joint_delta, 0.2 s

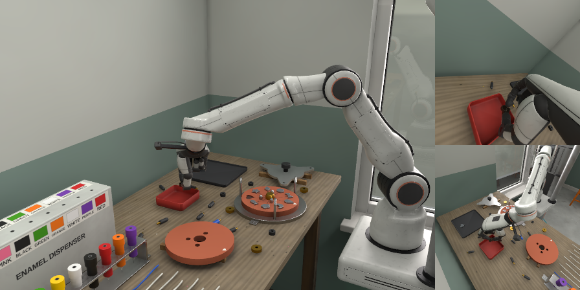R joints -27 29 85 -68 74 80, 719 166 59, 10 -4 -99, 62 -78 10, 7, tips 24 47 155, 28 86 157, 9 64 89, -14 61 79, -32 60 72. Torso joints 353. Base. Camera -32 1217 648, 48 -81 -33, -86 -50 -1

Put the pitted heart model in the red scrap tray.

R505506502504448506493t503521488i501480488m500500501r500500500l500500500 B500500500
